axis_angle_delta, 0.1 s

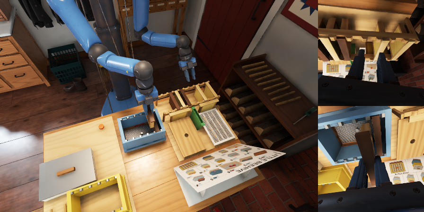R 611 49 249, 25 -1 -97, 3 100 0, 19. L 431 392 175, 54 13 -83, 2 99 17, 28. Base. Camera 1011 -79 921, -51 23 -83, 36 93 4

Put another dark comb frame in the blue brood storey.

right position: 0.6 -1.0 -0.6; rotation: -0.04 0.35 -0.94 0.2; gripper: 0.0
left position: 0.0 0.0 0.0
